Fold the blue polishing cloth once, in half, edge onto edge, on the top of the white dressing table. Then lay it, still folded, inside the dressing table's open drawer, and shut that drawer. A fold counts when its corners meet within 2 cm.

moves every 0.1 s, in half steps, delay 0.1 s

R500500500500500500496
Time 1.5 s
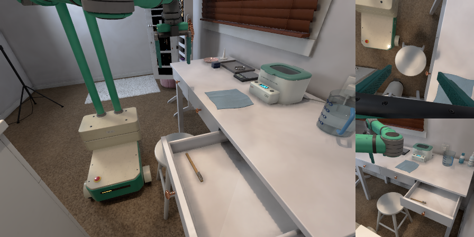C535 R493561451500600500596500526128e464492358

R506502500500506500500
R517506500500514500488
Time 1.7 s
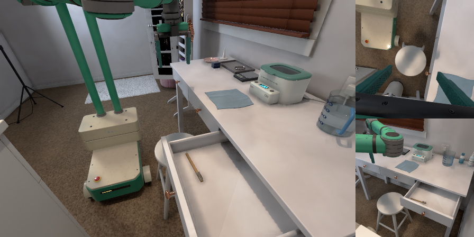C535 R493562451500600500597500526124e464492358

R537512502500528500500
R558520503500544500485
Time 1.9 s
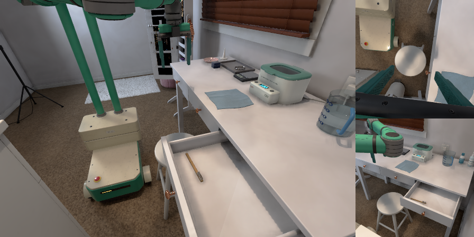C535 R496562451500600500598500519113e464492359

R575526502500558500500
R582530504500566500486
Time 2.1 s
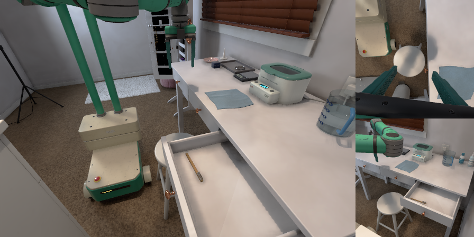C535 R503565451499600500600501499098e465493361

R582532504500568497500
R581534502500568497486
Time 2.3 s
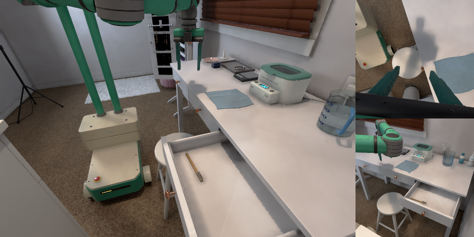C535 R512569452499600500596501473084e468496364

R578536502500570497500e517530538
R576538504500570497486e517532541
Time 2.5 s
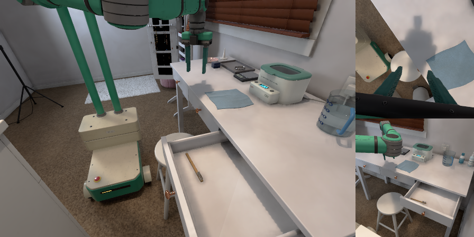C535 R521572452499600500586501449070e470498368

R579544504500568497500e518530545
R582552504500568497488
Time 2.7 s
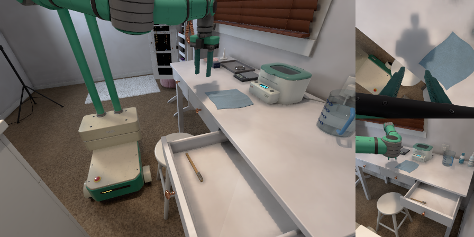C535 R530577452499600500570501428056e472501373

R579554504500564497500
R571552504500560497496
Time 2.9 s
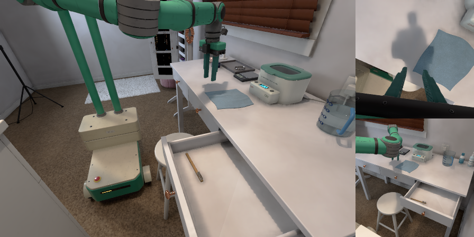C535 R538583453499600500549501413044e474505379

R554542501500548497500
R534530502500532497500
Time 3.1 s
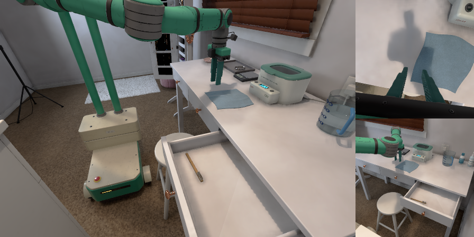C535 R546589453499600500529501404040e476508385

R516514501500516497500
R506504500
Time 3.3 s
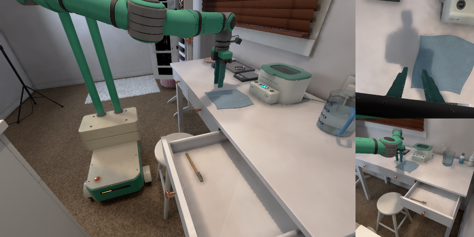C535 R548591453499600500519501402040e477509388

hold
R500500500499500499500
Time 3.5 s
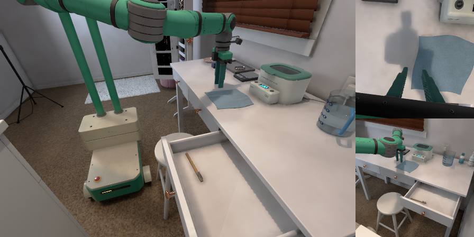C535 R549591453500600500519500402040e477510389

hold
hold
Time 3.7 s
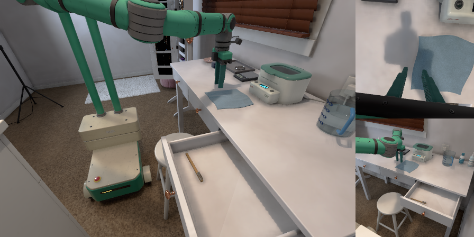C535 R549592453500600500518500402040e477509388

R503502500
R508506500
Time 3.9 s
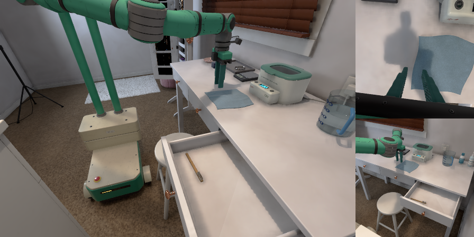C535 R549592453500600500519500402040e477509389

R513516498500498500500
R516524498500496500500
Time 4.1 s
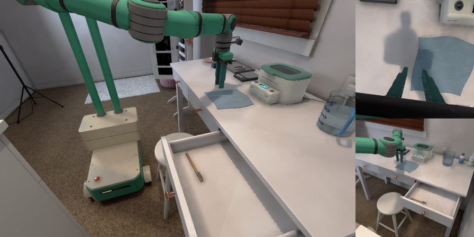C535 R550593453500600500519500402040e477510389

R513526498
R506520500
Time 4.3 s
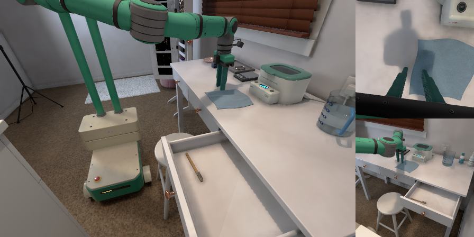C535 R552596453500600500520500402040e478510391

R503512500
hold
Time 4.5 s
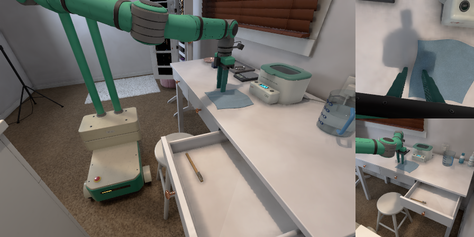C535 R552598453500600500520500402040e478512392

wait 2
R499502499
R499506499
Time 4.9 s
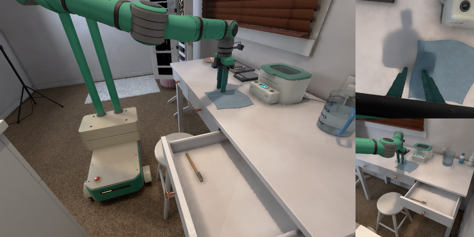C535 R552598453500600500520500402040e478512392

R500508500
R500510500
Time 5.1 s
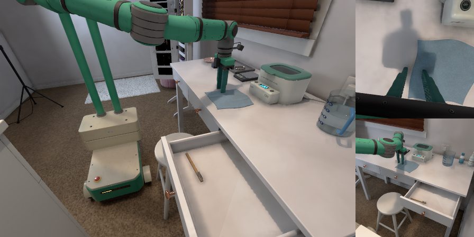C535 R552599452500600500520500402040e478512392

R500510500
R500510500
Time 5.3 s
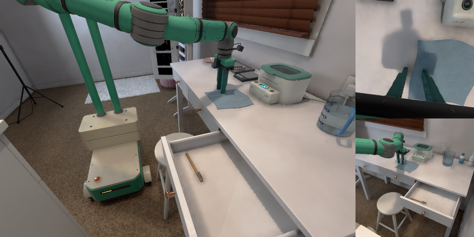C535 R552600453500600500520500402040e478513393

R500500500
hold
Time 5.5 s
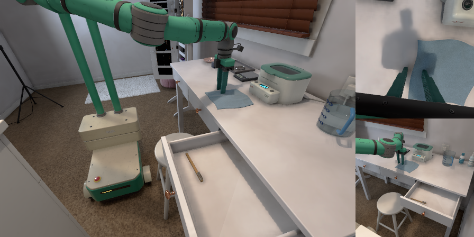C535 R552600453500600499520499402040e478513393

hold
hold
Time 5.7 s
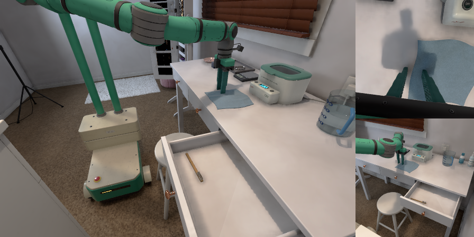C535 R552600453500600500520500402040e478512393

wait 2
R500502500
R499504499500500500495
R500504494
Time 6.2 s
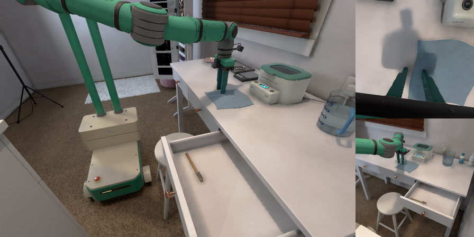C535 R552600453500600500520500402040e478512393

R501504490501500501489
R501504487
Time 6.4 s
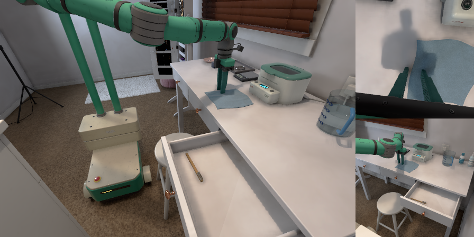C535 R552600452500600500520499402034e478512393

R501504487500500500490
R501504487
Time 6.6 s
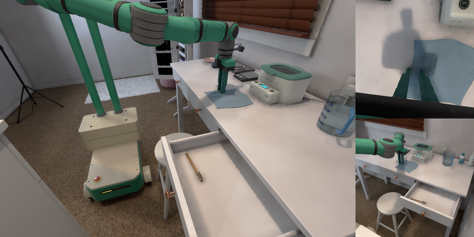C535 R553600451500600500520500402024e477512392

R503504489500500500493
R501504490
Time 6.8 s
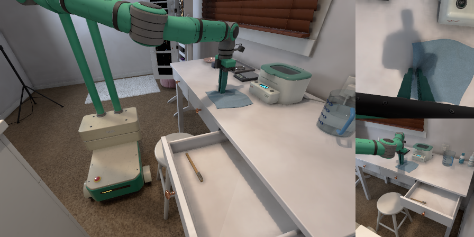C535 R553600450500600500520500402013e477512391

hold
hold
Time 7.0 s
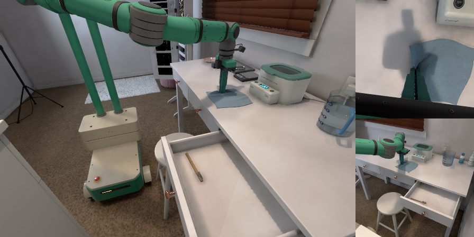C535 R553600449500600500520500402003e477512391

R500502497
R501492496
R501476493
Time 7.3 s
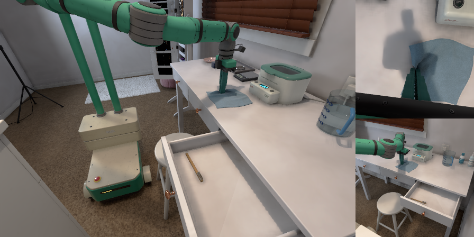C535 R553600449500600500520500402003e477512391

R504458484
R506446473503500500500
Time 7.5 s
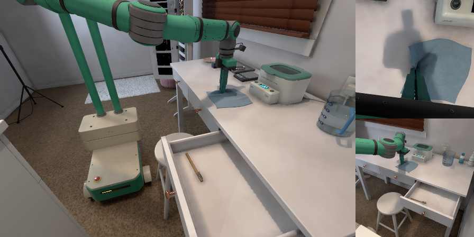C535 R553597448500600500520500402003e477511390

R508450463514500502500
R509460456523500505500
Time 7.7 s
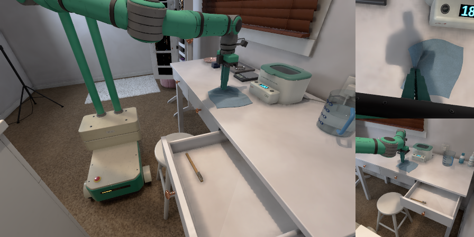C535 R554591445500600501520501402003e477508387

R505478472517500505500
hold
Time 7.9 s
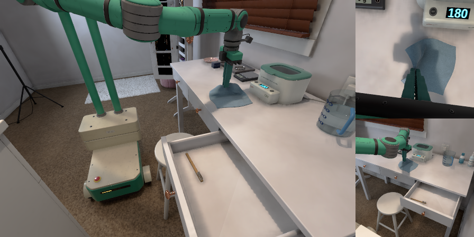C535 R555587440499600509520509402003e475508381

R500500500
hold
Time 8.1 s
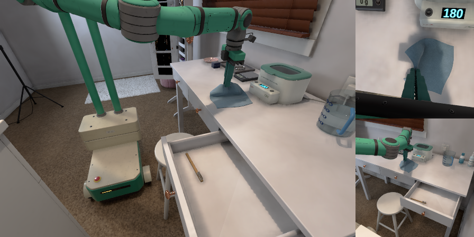C535 R555586440497599512520512403003e474508381

hold
hold
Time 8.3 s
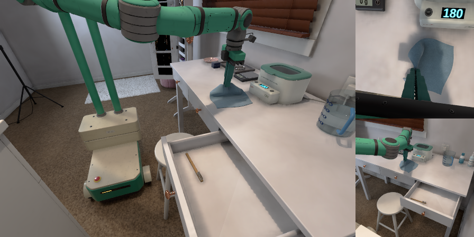C535 R555586439497599512520512403003e474508381

hold
hold
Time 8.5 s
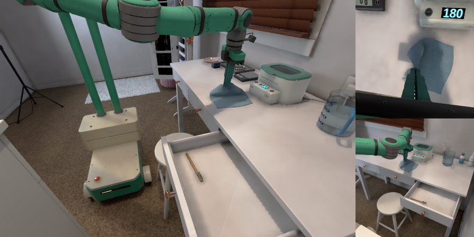C535 R555586439497599512520512403003e474508381

hold
hold
R501496493503500500500
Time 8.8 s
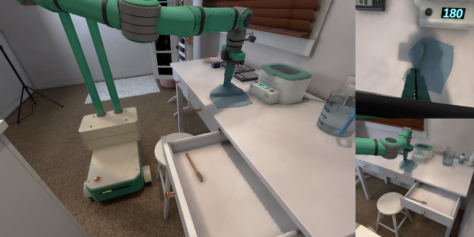C535 R555586439497599512520512403003e474508381

R504494482507500501500
R506496467510500501500
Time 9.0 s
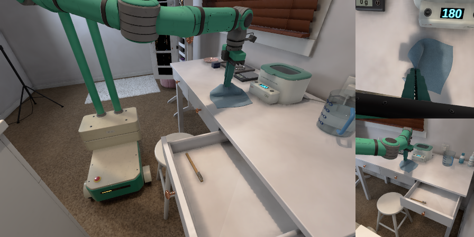C535 R555585438497599513520514403003e474508380

R509498459511498503500
R510504454513500504500
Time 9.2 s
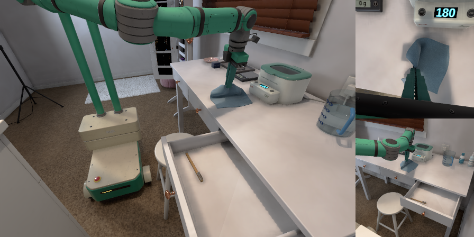C535 R556585434497598517520517404003e473508378

R510514454514500502500
R507524460513500501500
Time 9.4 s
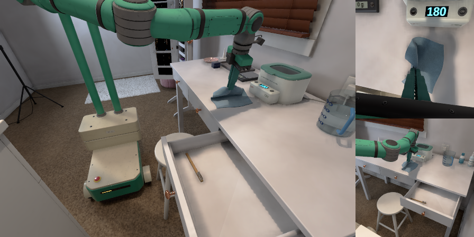C535 R557586429495597522520523405003e472509376

R508530466511500503500
R508534472509500503500
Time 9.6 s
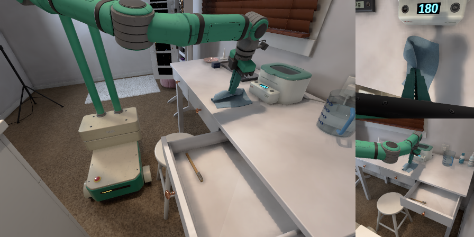C535 R558589425494596527520528406003e471511375

R505534477507500501500
R502528483507500501500
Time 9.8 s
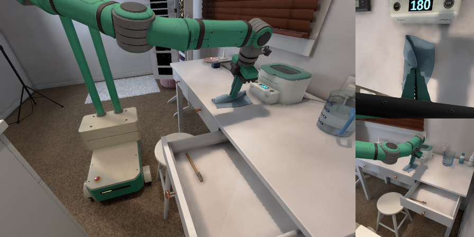C535 R559593422493595530520531407003e471513376

R503520489506500500500
R503510494503500500500
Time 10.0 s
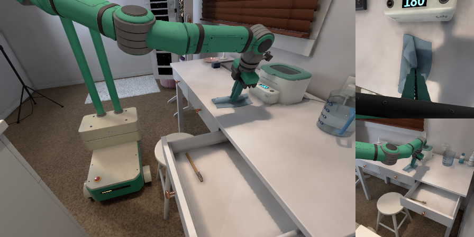C535 R559596420493594533520534408003e470514377

hold
R500500500
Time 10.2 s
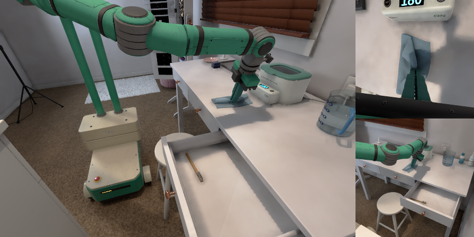C535 R559597420493594534519535408003e470515378

hold
R500500500500500500517
R501498496
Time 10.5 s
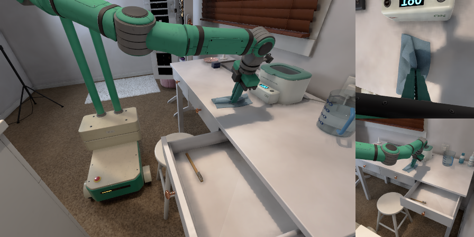C535 R559597420493594534519534408003e470515378

R503494491500500500505
R502494486496500499500
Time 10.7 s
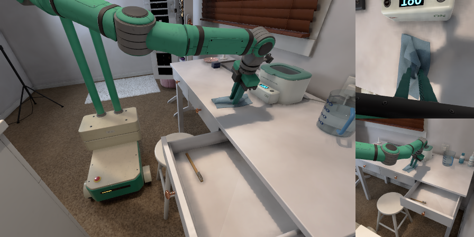C535 R560597419493594534520534408020e471515378

R504494479489500497500
R505492469482502496500
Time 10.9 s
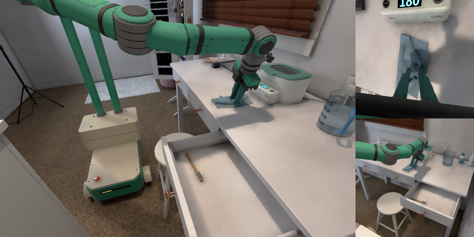C535 R560596418493594532520533408023e471514377

R505488463474506495504
R501484470473514496500
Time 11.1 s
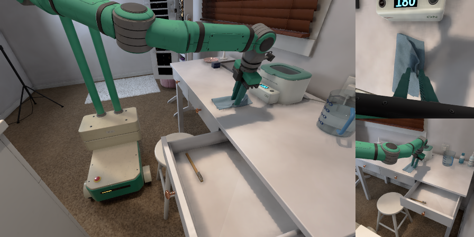C535 R560595415495596526520527406023e470512376

R495480482474522498503
R491478492477526498500
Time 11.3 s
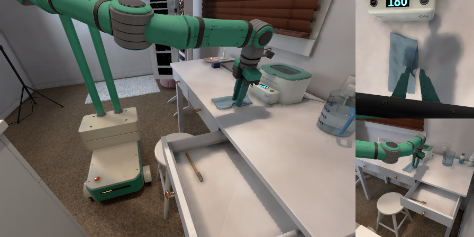C535 R561593411497599516515516403027e470510374

R486480498477530498503e498488490
R480484503483542500500
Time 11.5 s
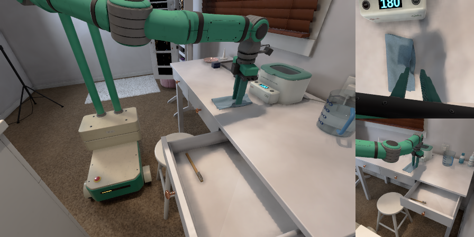C535 R560591410499600508505508400030e470508372

R476488511493556502500
R471492513499566501500
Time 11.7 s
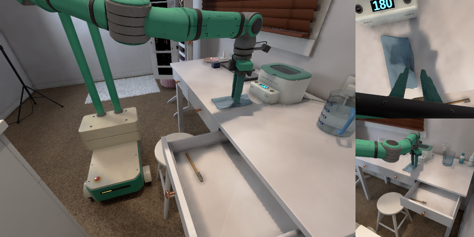C535 R558589411500600501490501401033e469507371

R467496518500570500505
R465498519500570500500
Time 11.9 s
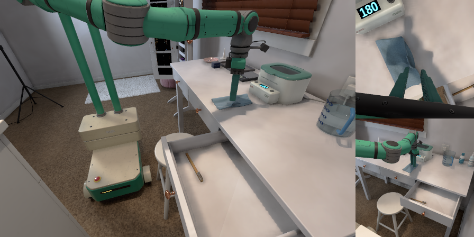C535 R554588412500600500465500406033e468508369

R465498519500568500500
R465498519501568501500
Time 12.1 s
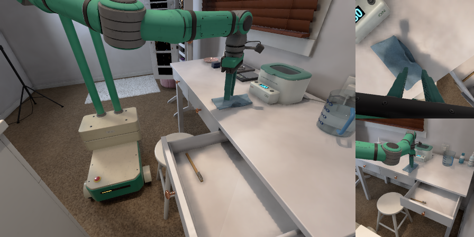C535 R551588414500600500442500419038e466509367

R467498518501570501505e484526491
R469498518500566500500
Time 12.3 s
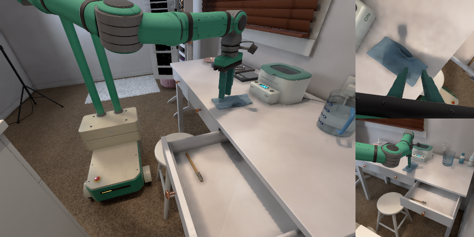C535 R547588416500600500423500437038e464511365

R472498515500556500500
R481498512501540501500
